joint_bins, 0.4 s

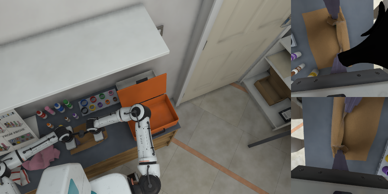R joints 96 18 -119 96 94 -62 -13, 433 -67 17, 0 -1 -100, 100 -2 0, 0. L joints 91 25 -110 97 89 -71 -18, 441 91 34, -1 0 -100, -100 1 1, 0. Torso joints 347. Base. Camera 63 -234 1281, 38 -15 -91, -38 -93 -1

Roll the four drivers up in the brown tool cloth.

122 125 132 108 132 125 113 4 121 121 128 106 129 130 113 3 130 128 128 128
